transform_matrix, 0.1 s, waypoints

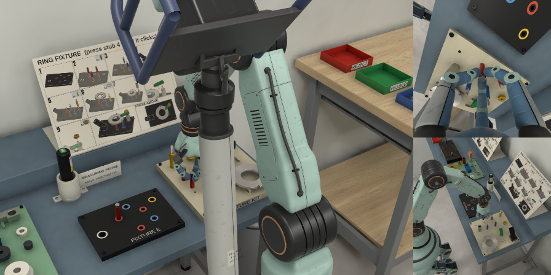R 411 -18 71, 0 0 -100, 100 7 0, 7, tips 0 -11 146, 10 5 146, -10 6 146. Base. Camera -555 562 978, 69 -45 -57, -53 -85 2
matrix: -0.069 0.998 0.004 0.411 0.998 0.069 0.000 -0.018 0.000 0.004 -1.000 0.071; gripper: 0.007; thumb: 0.000 -0.011 0.146; index: 0.010 0.005 0.146; middle: -0.010 0.006 0.146
base: 0.000 0.000 0.000

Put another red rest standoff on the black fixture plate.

matrix: -0.747 0.665 -0.004 0.400 0.665 0.747 0.003 0.024 0.005 0.000 -1.000 0.084; gripper: 0.000; thumb: 0.000 0.004 0.138; index: -0.009 -0.005 0.133; middle: 0.008 -0.004 0.134
